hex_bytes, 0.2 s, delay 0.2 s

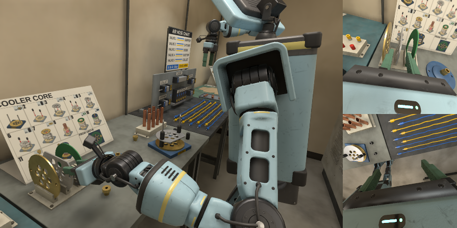R 226 88 1239, 0 100 0, 46 0 89, 110. L -261 371 520, -83 35 44, 47 0 88, 34. Base. Camera 493, 3 32 95, 100 -9 0

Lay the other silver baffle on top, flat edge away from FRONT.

8008008008008008000007FD7FE877800800800B18800800800
